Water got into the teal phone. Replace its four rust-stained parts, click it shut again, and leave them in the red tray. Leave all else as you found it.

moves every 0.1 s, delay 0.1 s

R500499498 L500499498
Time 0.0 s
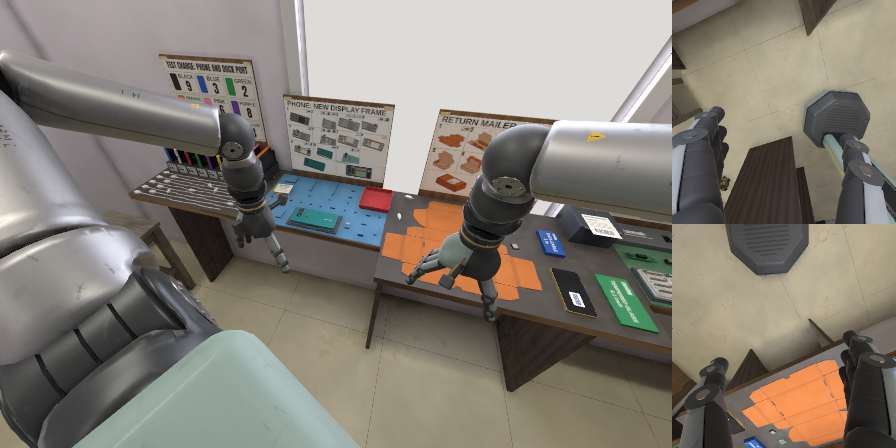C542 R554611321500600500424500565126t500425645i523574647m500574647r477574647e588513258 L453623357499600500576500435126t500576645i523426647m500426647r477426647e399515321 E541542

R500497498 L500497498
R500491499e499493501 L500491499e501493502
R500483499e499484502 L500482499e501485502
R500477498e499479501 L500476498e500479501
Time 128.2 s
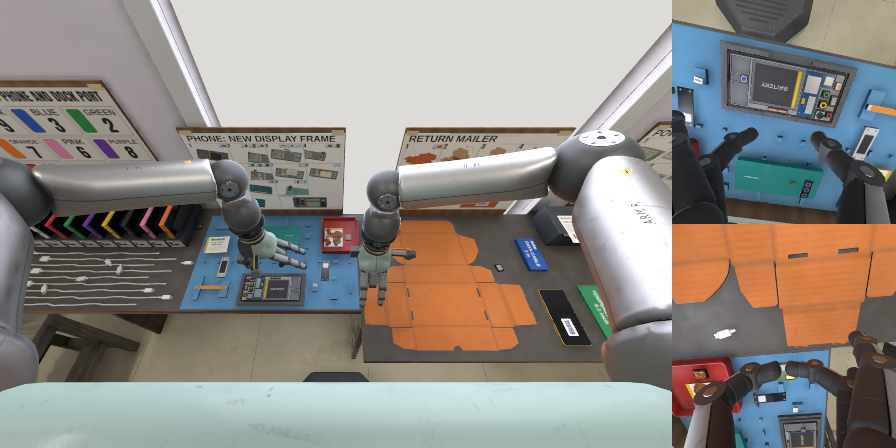C554 R519663325501600500500500400003t500488629i523579645m500509631r477582644e584561318 L450663331501600499401501488061t500540645i523397629m500462647r477397629e389562304 E500554

hold
hold
hold
R500500499
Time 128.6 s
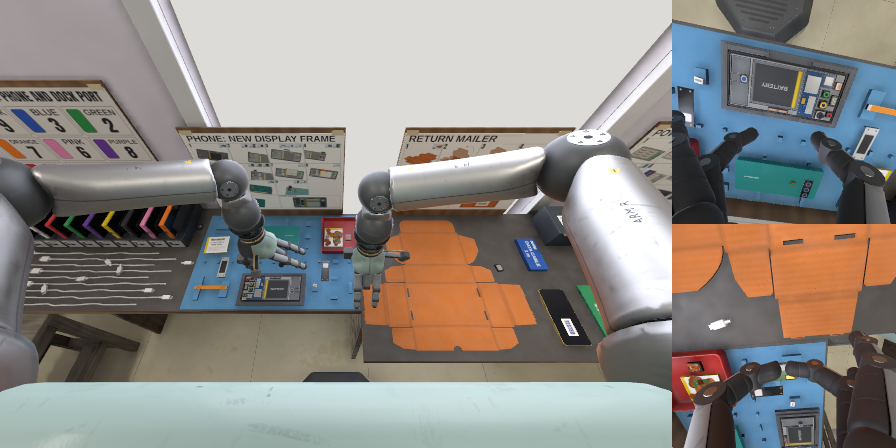C554 R517663324500600500500500400003t500488629i523579645m500509631r477582644e583561318 L450663331501600499401501488061t500540645i523397629m500462647r477397629e389562304 E500554

B500503500
B500513500
R500499499501500500500 B500527500
B500540500
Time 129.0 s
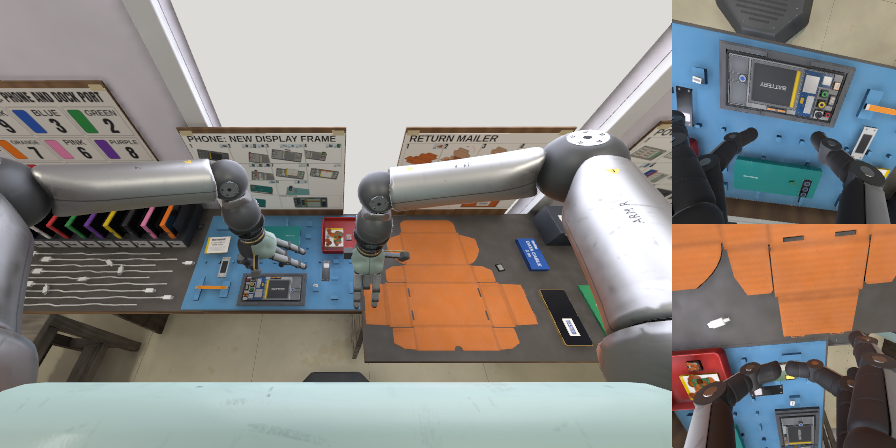C554 R516663324500600500500500400003t500488629i523579645m500509631r477582644e579562318 L449663331500600499401500488061t500540645i523397629m500462647r477397629e384562304 E500554

B499550500
B499557500
B500558500
B500555500
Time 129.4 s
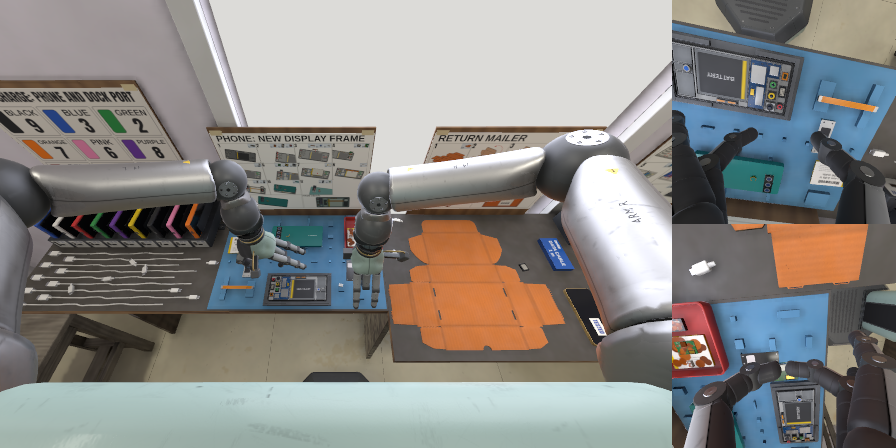C554 R517663324500600500500500400003t500488629i523579645m500509631r477582644e581562318 L450663331501600499401501488061t500540645i523397629m500462647r477397629e386562304 E500554

B499550500
B499541500
B500530500
B500516500
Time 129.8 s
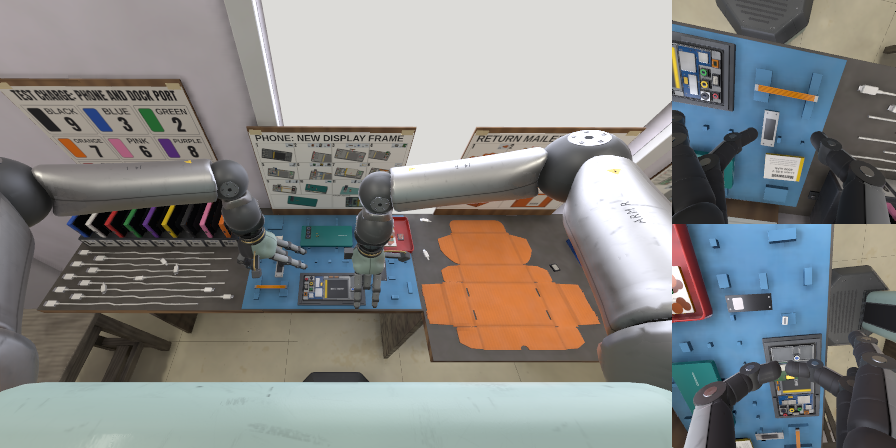C554 R518663324501600500500500400003t500488629i523579645m500509631r477582644e584561318 L451663331501600499401501488061t500540645i523397629m500462647r477397629e389562304 E500554

hold
hold
hold
R499499499
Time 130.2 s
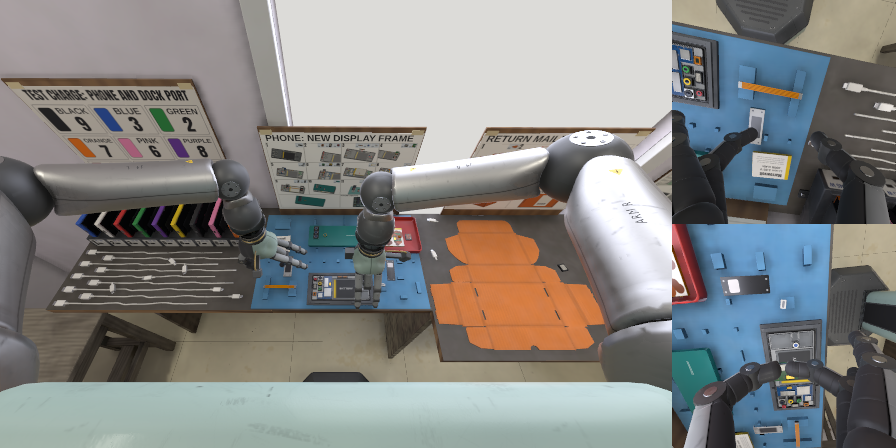C554 R518663324500600500500500400003t500488629i523579645m500509631r477582644e584561318 L450663331501600499401501489061t500540645i523397629m500462647r477397629e389562304 E500554

hold
hold
hold
hold
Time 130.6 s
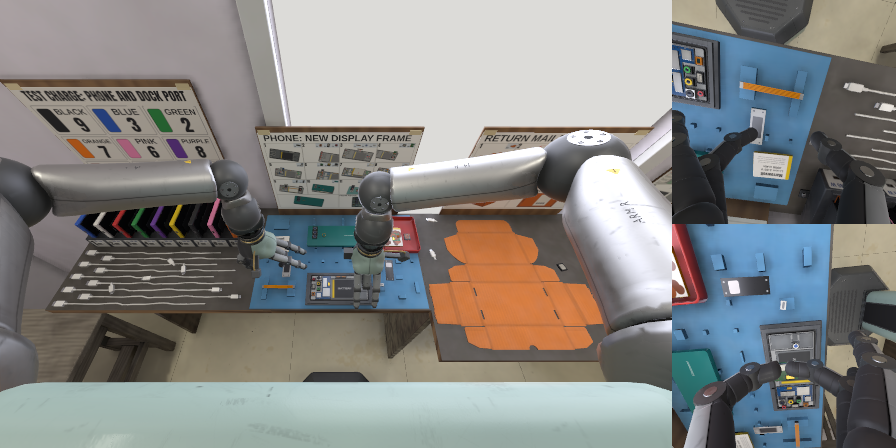C554 R517663324500600500500500400003t500488629i523579645m500509631r477582644e584561318 L450663331501600499401501488061t500540645i523397629m500462647r477397629e389562304 E500554

hold
R502507499499500501500
R503515500499500502500
R505522501498500503500
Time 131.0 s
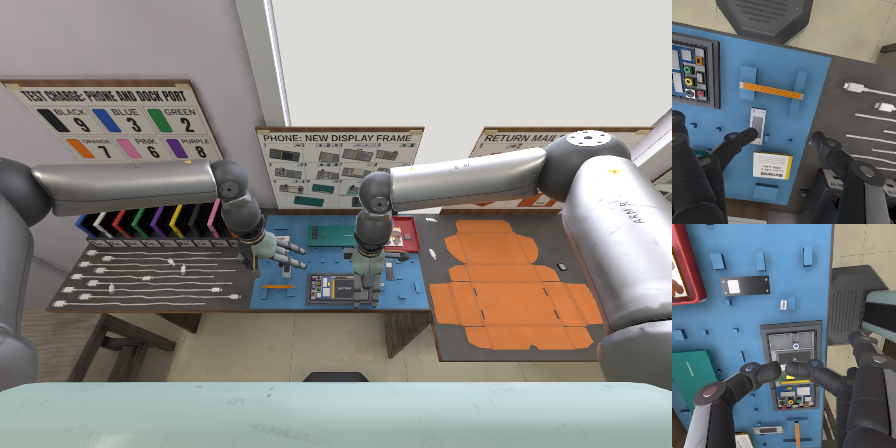C554 R517665324499600499500499400003t500488629i523579645m500509631r477582644e584564317 L450663331501600499401501488061t500540645i523397629m500462647r477397629e389562304 E500554

R505526500498500504500
R504522500499500503500
R503517500499500502500
R502508499
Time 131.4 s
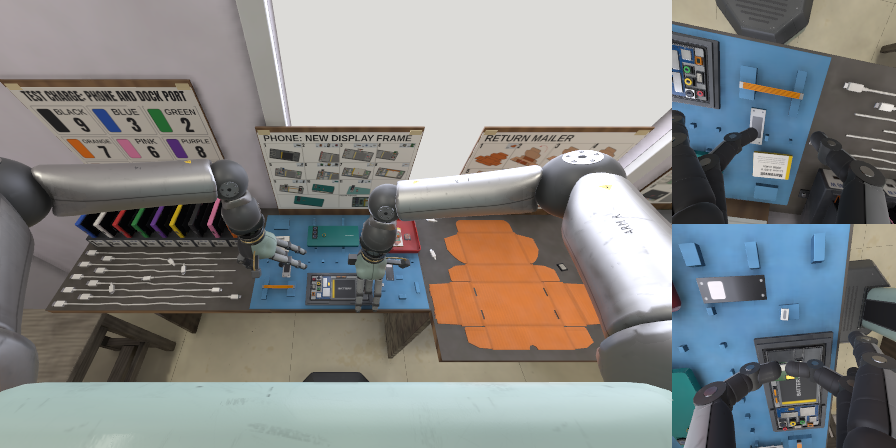C554 R519675325495600497500497400003t500488629i523579645m500509631r477582644e587570315 L450663331501600499401501488061t500540645i523397629m500462647r477397629e388562304 E500554

R501502499
hold
hold
hold
R499501498499502501500
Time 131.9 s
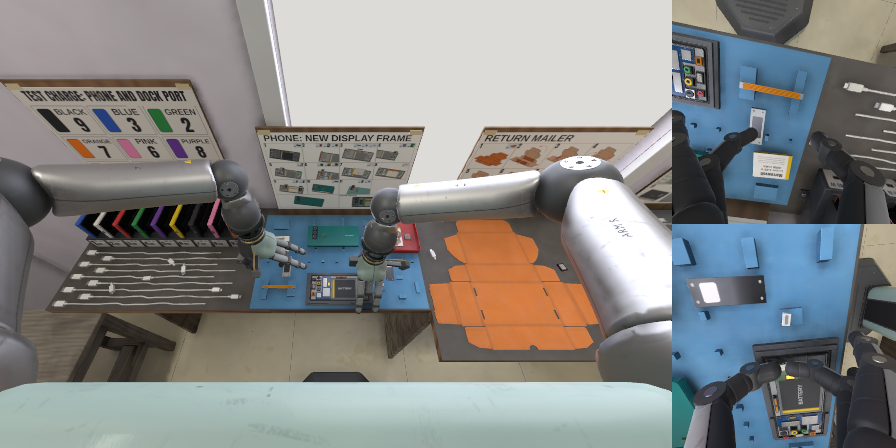C554 R519677325495600496500496400003t500488629i523579645m500509631r477582644e587570315 L450663331501600499401501488061t500540645i523397629m500462647r477397629e389562304 E500554

R499503498499504502500
R500503499
R500502499
R500501499t500505496i500499500m500495498
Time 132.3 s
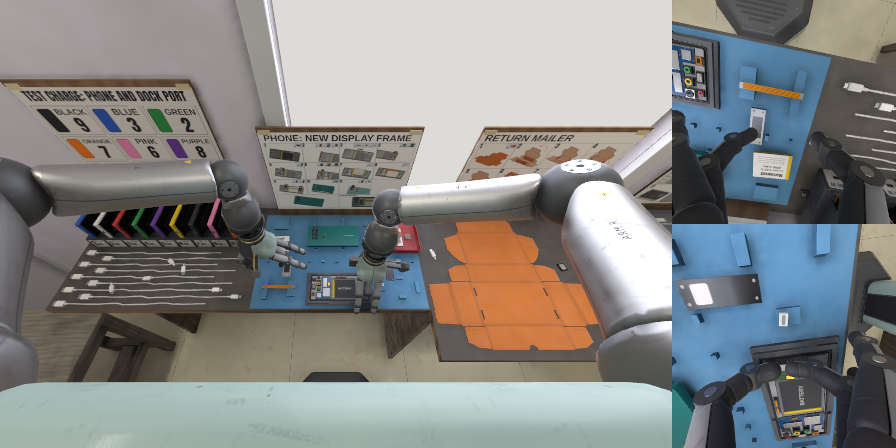C554 R519678325493600496496495400003t500488629i523579645m500509630r477582644e588571314 L450663331501600499401501488061t500540645i523397629m500462647r477397629e388562304 E500554

hold
R502501500
R502501501
R503501501
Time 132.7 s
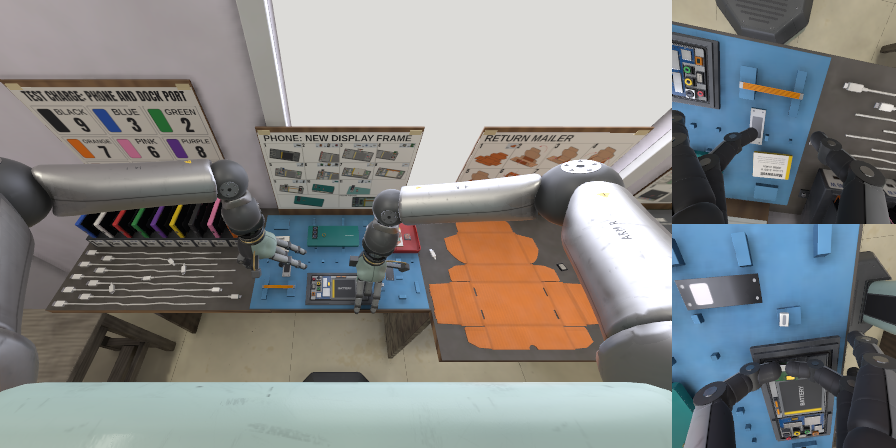C554 R519678325493600495496495400003t500488629i523578645m500509630r477582644e588571314 L450663331501600499401501488061t500540645i523397629m500462647r477397629e389562304 E500554

R503501501
R502501501501500498500
R502501500502500497500
R502501500503501497500
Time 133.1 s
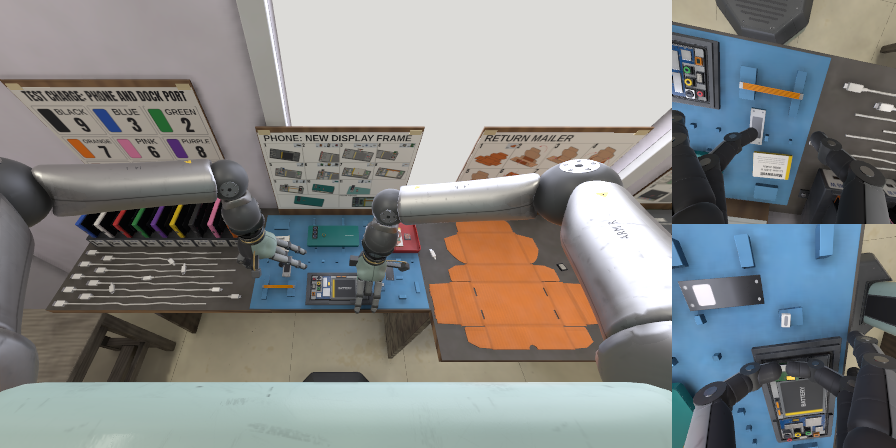C554 R519678325495600497497497400003t500488628i523578645m500509631r477582644e587571315 L450663331501600499401501488061t500540645i523397629m500462647r477397629e389562304 E500554

R501501499502500497500
R501501499502500498500
R502501499501500499500
hold
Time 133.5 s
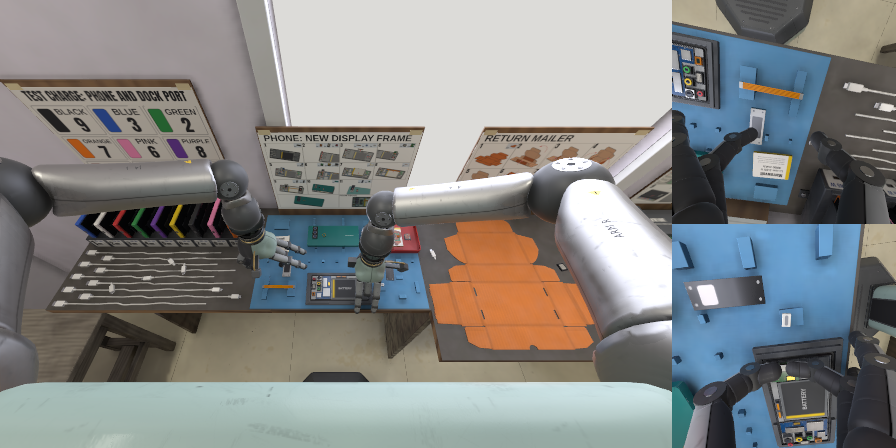C554 R519678325497600499496499400003t500488628i523579644m500509631r477582644e585571316 L450663331501600499401501488061t500540645i523397629m500462647r477397629e389562304 E500554

hold
R501500499t500503498
R500499499t500501499m500498499
Rt500499500i500501500m500501500
